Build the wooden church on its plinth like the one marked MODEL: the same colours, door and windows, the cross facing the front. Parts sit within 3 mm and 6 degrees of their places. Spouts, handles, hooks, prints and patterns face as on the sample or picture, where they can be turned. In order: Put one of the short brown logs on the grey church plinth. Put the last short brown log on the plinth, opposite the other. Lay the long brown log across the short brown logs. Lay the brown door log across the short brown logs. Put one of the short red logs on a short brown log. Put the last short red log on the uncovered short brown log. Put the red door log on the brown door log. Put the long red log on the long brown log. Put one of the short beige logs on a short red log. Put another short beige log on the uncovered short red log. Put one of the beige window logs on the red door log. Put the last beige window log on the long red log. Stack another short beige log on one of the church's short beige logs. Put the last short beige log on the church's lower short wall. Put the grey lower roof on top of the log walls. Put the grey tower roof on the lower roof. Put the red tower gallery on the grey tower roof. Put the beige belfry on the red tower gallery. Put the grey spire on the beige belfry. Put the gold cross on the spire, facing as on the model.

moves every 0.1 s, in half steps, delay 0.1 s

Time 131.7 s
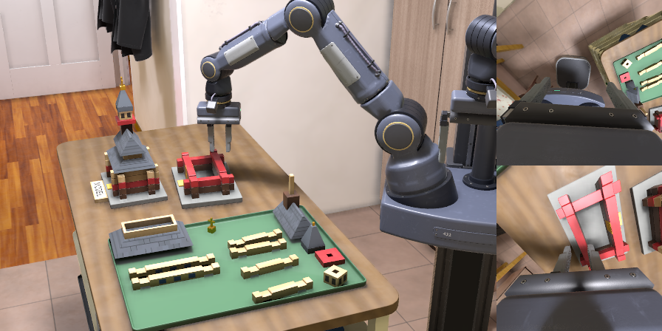C524 R484682673500600500401500514027e539579639 L606630540500600500403500525110e676565574

R531504404500538500500
R531506404500538500500
R531508406500538500500
R529510405499538501500
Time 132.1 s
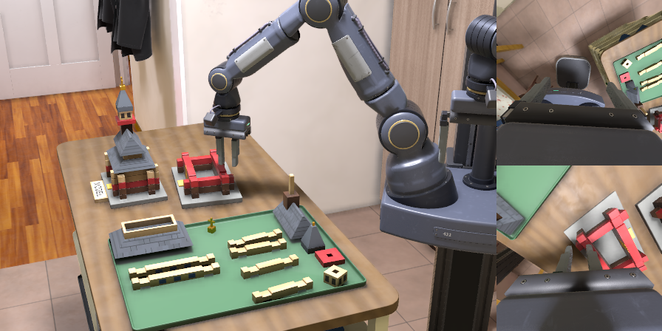C524 R489683653500600501408500540027e546574633 L606630540500600500403500525110e676565574

R531512401499540501500
R529512402499540499500
R529514405499538499500
R529516405500538500500
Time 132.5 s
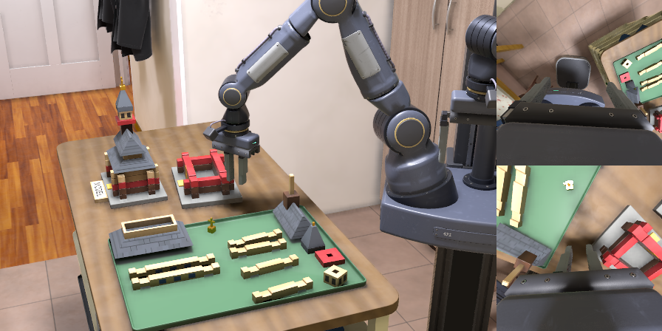C524 R495686633500600500423500564027e550571629 L606630540500600500403500525110e676565574

R531518404500538500500
R531520404500538500500
R531524404497540500500
R529524408497538500500
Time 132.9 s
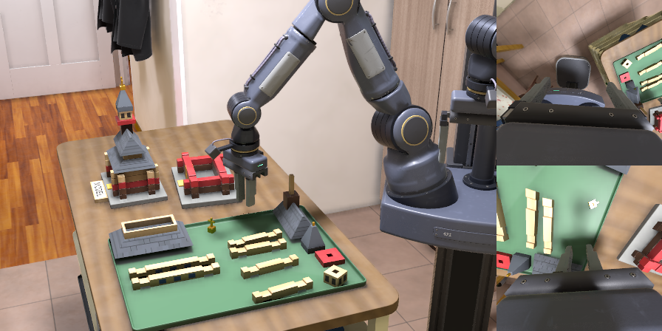C524 R501691612500600500443500582027e549571625 L606631540500600500403500525110e676565574

R526524419500534500500
R521526434500528500500
R514526462
R506524486499506501500e481512491
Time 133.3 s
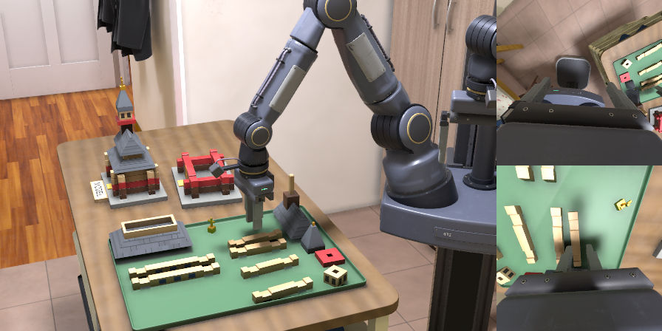C524 R504696599500600500459500591027e545574619 L606631540500600500403500525110e676565574

R503514500
R503504503
hold
hold
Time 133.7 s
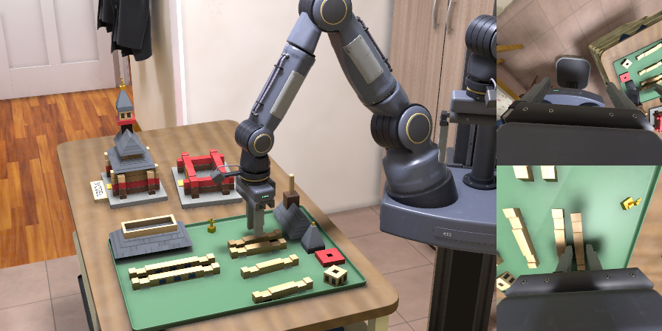C524 R505699599500600500460500592027e544575619 L606630540500600500403500525110e676565574

R501506501
R501516501499500499500
R501526501
R501530501500500500500
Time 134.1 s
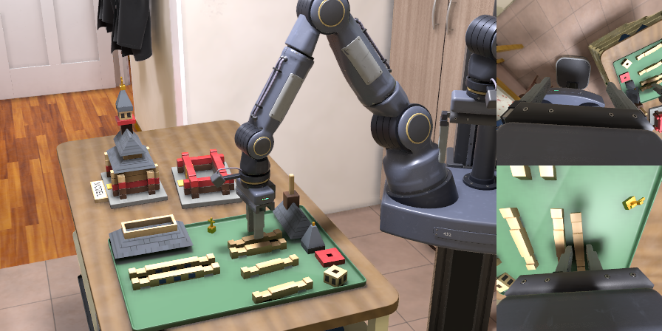C524 R505702599500600499460501592027e541577618 L606631540500600500403500525110e676565574

R504526502
R504516502
hold
hold
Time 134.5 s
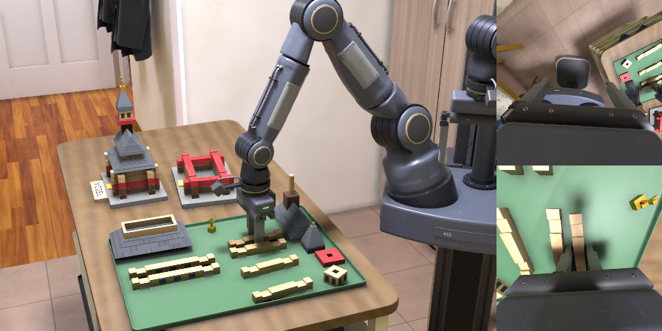C524 R505706599500600500460500592027e539579616 L606630540500600500403500525110e676565574

R501498501
R501498501500500500481
hold
hold
hold
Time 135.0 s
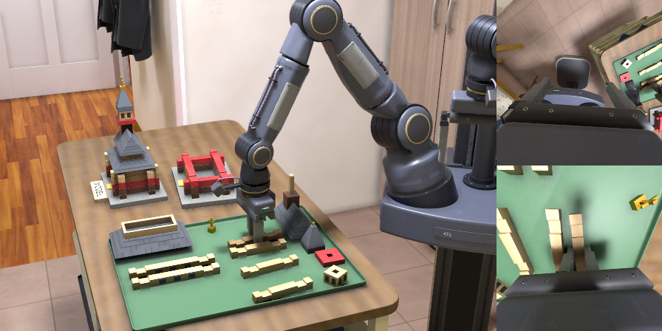C524 R505706599500600500460500592018e539579616 L606630540500600500403500525110e676565574

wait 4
R501484501
R501468504
R497450514500502500500
R489442529
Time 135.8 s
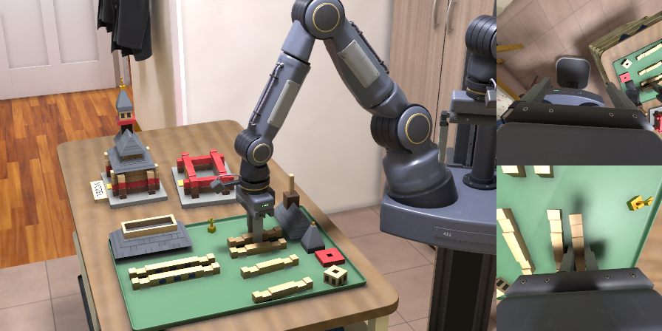C524 R505702599500600500460500592018e542576619 L606631540500600500403500525110e676565574

R475440556500506500500
R463448578500508500500
R455456593500510500500
R454464594500508500500
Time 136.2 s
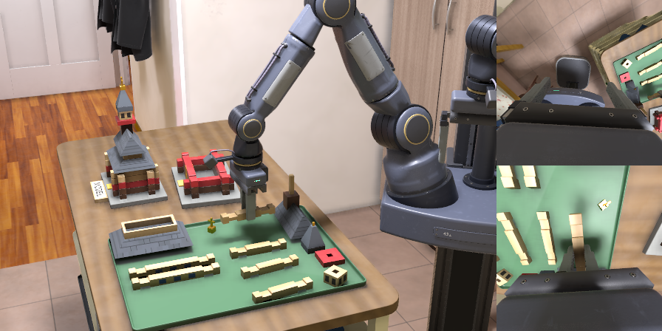C524 R498691611500600500464500593018e547572625 L606630540500600500403500525110e676565574

R454468597500508500500
R452472599501510501500
R454476597501510501500
R454480600500510500500
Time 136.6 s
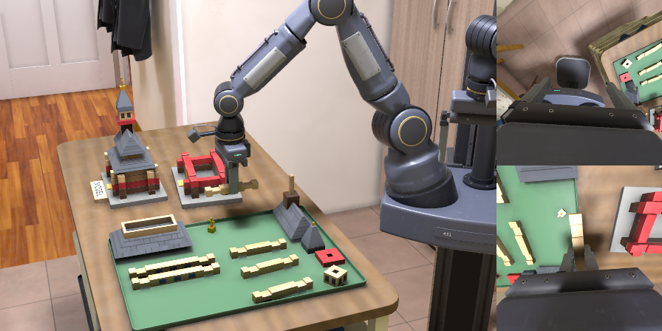C524 R488685631500600500470500595018e546573628 L606630540500600500403500525110e676565574

R454484600500510500500
R452488599501510501500
R460496586501508501500
R469504570500506500500
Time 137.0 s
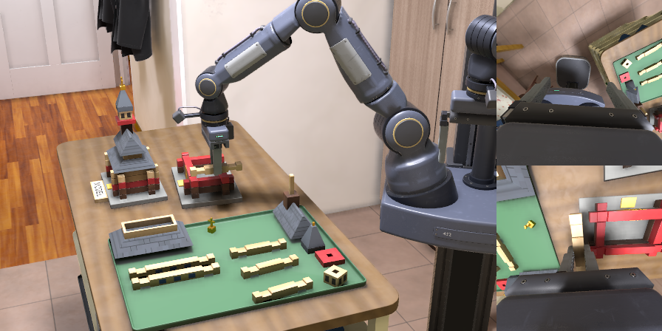C524 R478682651500600500477500597018e538579631 L606630540500600500403500525110e676565574

R483514540
R494518514
R501514501
hold
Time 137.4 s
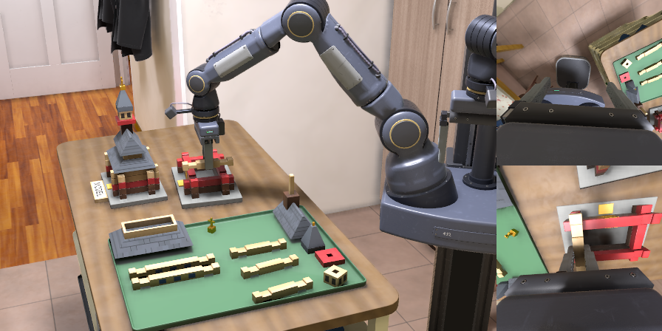C524 R475685658501600500479500598018e534582633 L606630540500600500403500525110e677565574

hold
hold
R504508499
R504518499
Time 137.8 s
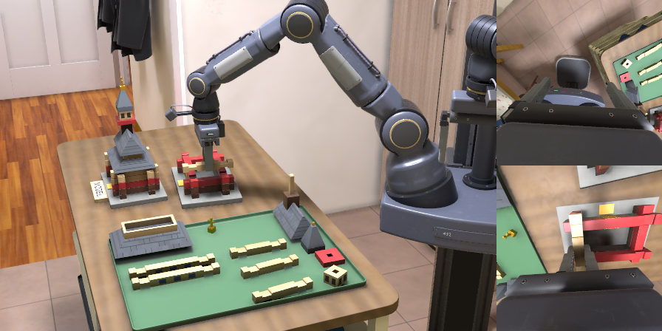C524 R475686658500600500479500598018e534582633 L606630540500600500403500525110e677565574

R504526499
R501524501500500503500
R503520503
R503512503
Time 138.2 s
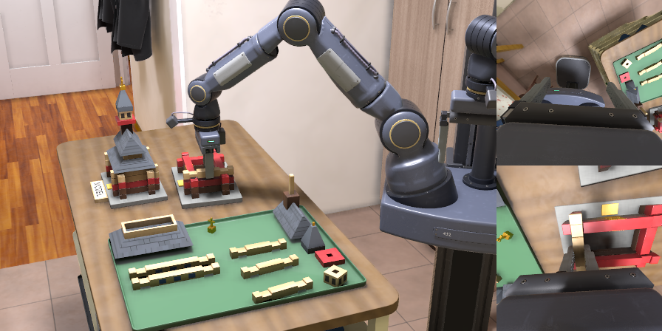C524 R475691658499600500479500598018e532584633 L606630540500600500403500525110e676565574

R503506500
hold
hold
R503500500500500500510
hold
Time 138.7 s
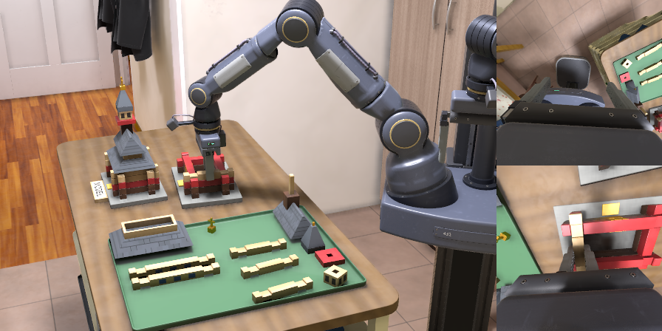C524 R475692658500600500479500598018e532585633 L606630540500600500403500525110e676565574

hold
hold
hold
hold
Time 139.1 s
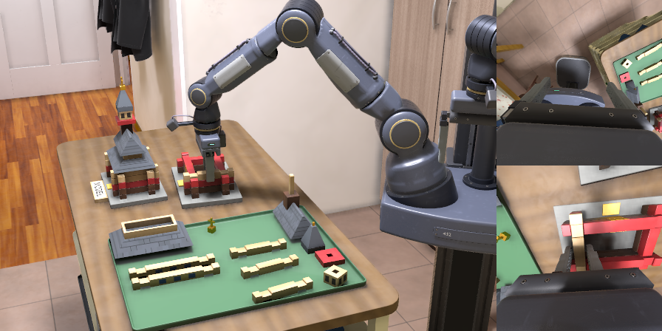C524 R475692658500600500478500598028e532585633 L606631540500600500403500525110e676565574

hold
R501498501
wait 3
R503484500
R504470499
R509450489
